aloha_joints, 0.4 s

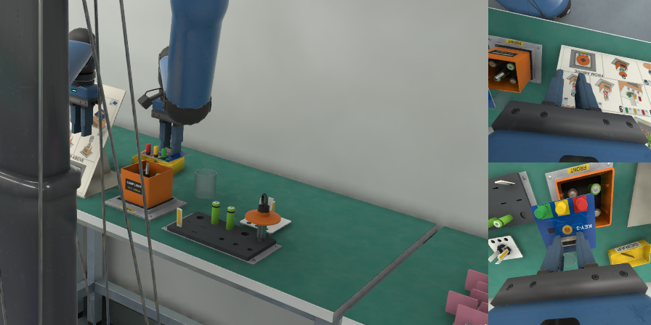R joints -43 20 79 0 -99 44, 432 109 159, 0 0 -100, 3 100 0, 25. L joints 22 -12 121 0 -109 -24, 333 321 178, 0 0 -100, 4 100 0, 24. Torso joints 832. Base. Camera -966 -957 765, 80 49 -34, 54 -84 7
[0.389, -0.209, 2.112, -0.003, -1.903, -0.427, 0.25, -0.744, 0.350, 1.381, 0.001, -1.733, 0.773, 0.26, 0.832, 0.000, 0.000, 0.000]

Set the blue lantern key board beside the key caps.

[0.114, -0.239, 2.088, -0.002, -1.850, -0.152, 0.25, -0.551, 0.308, 1.317, -0.002, -1.626, 0.581, 0.12, 0.832, 0.000, 0.000, 0.000]
